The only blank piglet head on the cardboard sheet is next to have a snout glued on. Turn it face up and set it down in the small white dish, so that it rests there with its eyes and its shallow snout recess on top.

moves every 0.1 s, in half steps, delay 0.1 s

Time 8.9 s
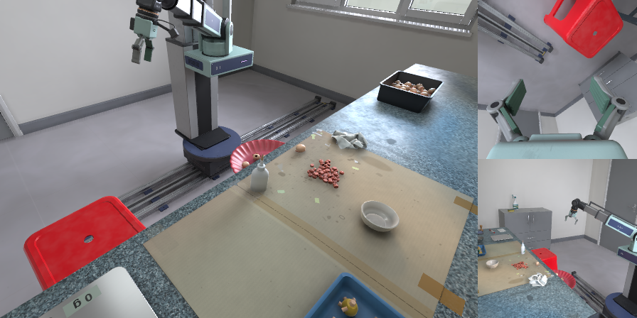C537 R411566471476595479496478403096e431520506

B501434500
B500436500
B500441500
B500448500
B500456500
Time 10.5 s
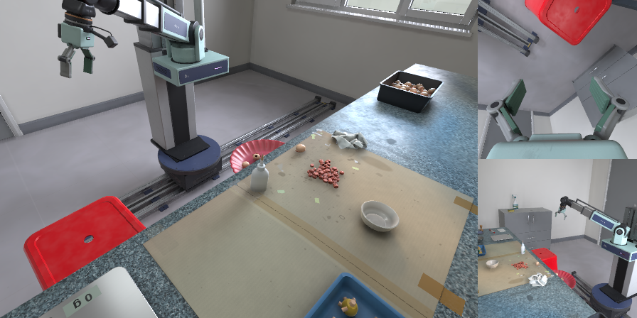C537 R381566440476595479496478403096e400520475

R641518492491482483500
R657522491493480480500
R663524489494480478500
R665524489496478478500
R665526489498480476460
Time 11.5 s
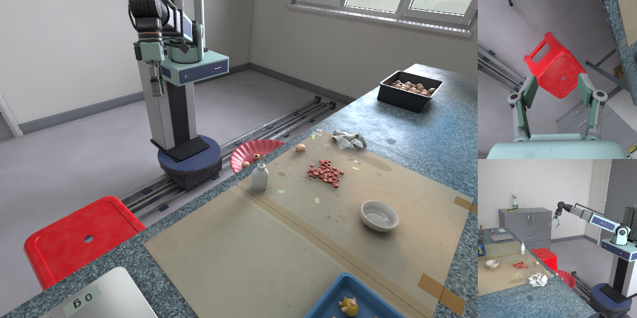C537 R446577436512595472515471406056e440530475

R663534489508484474500
R663538489510484475500
R663538489512486475500
R663540489514486473500
R661540489514488473500
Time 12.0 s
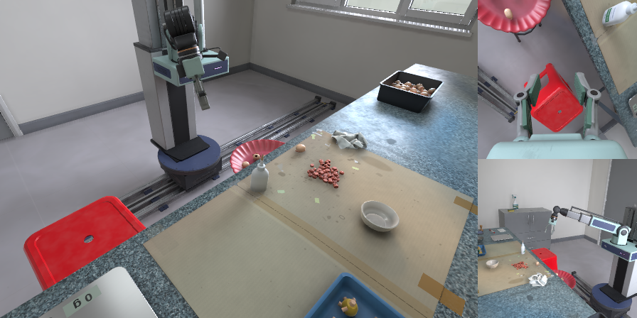C537 R480584434531593480520473406046e459537468

R661544489516490473500
R659546489518492471500
R659550489522494471500
R657552491524496470500
R657556491526498468500
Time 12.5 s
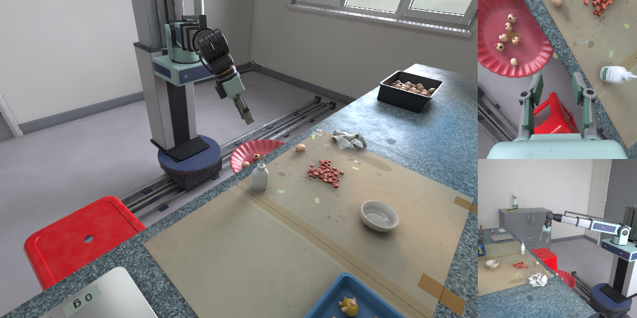C537 R513594432550587495522482404046e480549457

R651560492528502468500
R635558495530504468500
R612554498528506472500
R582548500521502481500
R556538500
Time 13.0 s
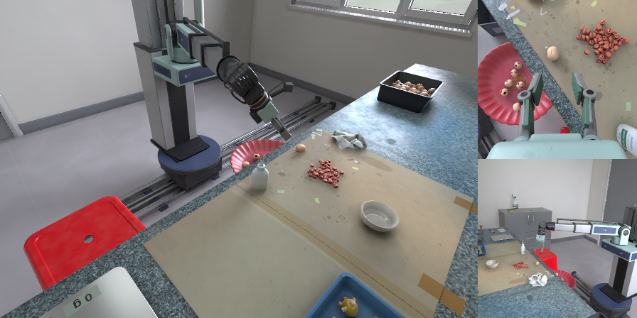C537 R540604431566575509518495402046e493562449

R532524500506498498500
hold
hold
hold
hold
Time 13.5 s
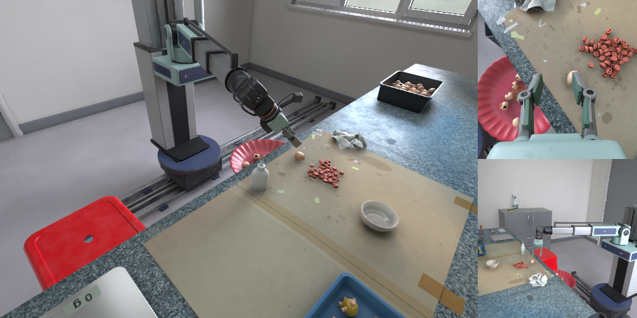C537 R547609431568572513519500402046e499568446

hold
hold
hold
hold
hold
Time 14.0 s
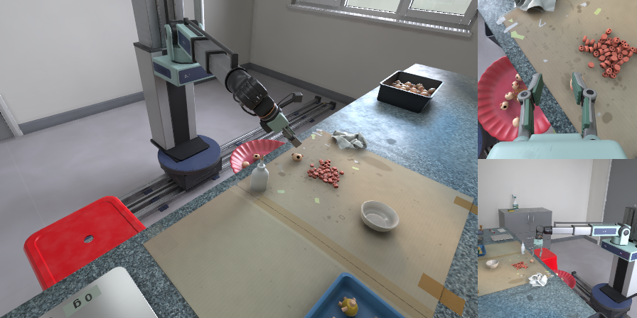C537 R547609431568572513519500402046e499568446

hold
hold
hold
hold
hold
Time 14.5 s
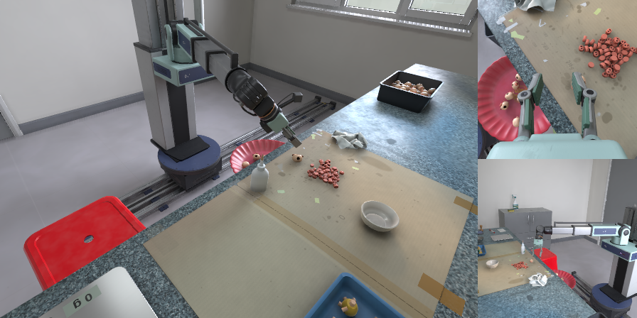C537 R547609431568572513519500402046e499568446

hold
R499496492519518513509
R499494482542538529500
R500492470563562548500
R502492466574578563500
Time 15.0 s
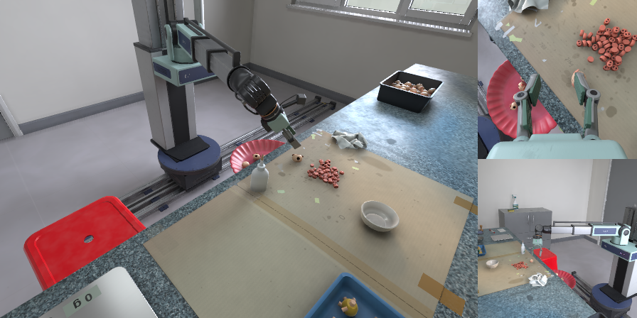C537 R547609429561578516500520402055e502565442

R506490466575592573500
R508490468569600579500
R510494471561606582500
R514496473550610586500
R518500475540612587500
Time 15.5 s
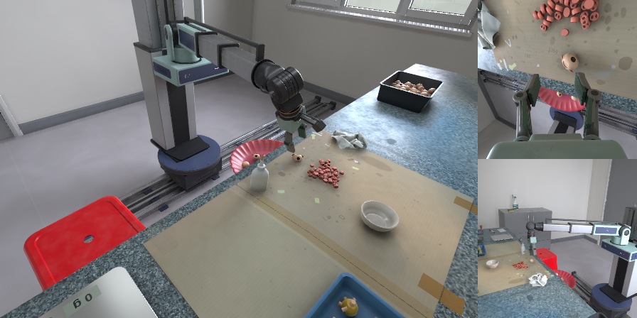C537 R549607422527592527424538447055e522556429

R520504477532610586500
R515508481521592574500
R509514485512568557500
R503518490506540534500
R500520494505520516500
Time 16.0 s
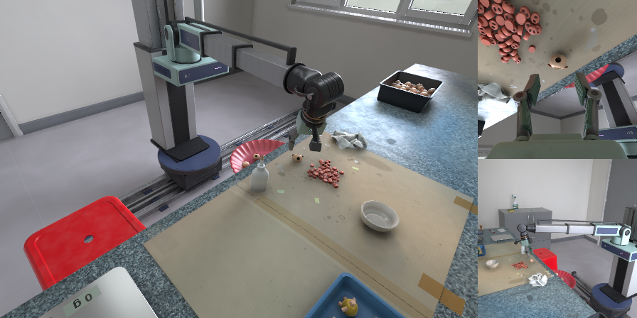C537 R551609418499594533400497506055e539556421

R498514498
R500508500
R500502500500500500500
hold
R500500500
hold
R498498502494488494489
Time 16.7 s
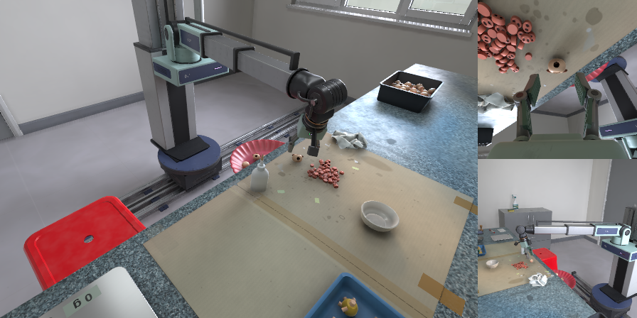C537 R551611418498594535401494509055e540558420

R496496504487468481500
R493490508476444468500
R491488511465420458500
R489486513455404455500
R489488515449394456500
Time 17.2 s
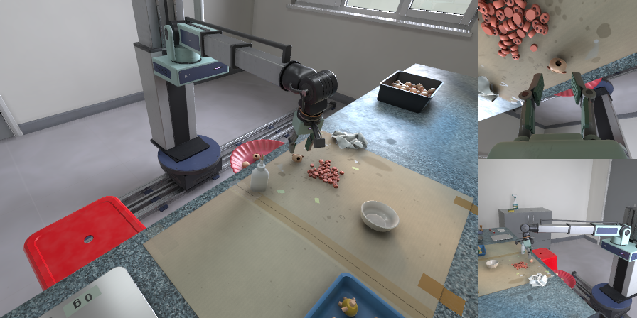C537 R550609420508598519406514468044e533555431

R489490517442390462500
R489494517438386470500
R489498517433386477500
R491502517431386485500
R493506516434400492500
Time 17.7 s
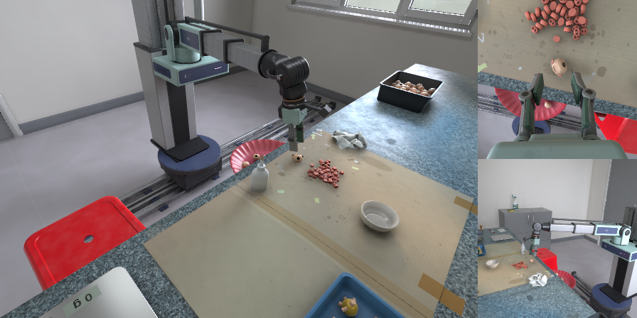C537 R548608423527596489463500407044e520555451

R495508512446420496500
R500512504464446500500
R504516498
R504514494494488502500
R504510496
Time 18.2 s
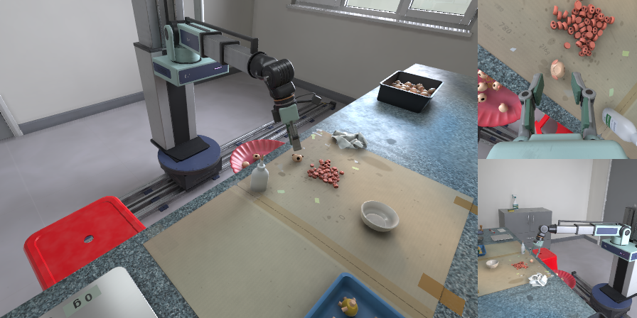C537 R548611424535591477500476403044e515560459

hold
hold
hold
R504518496
R511534493500502500500
R515544489
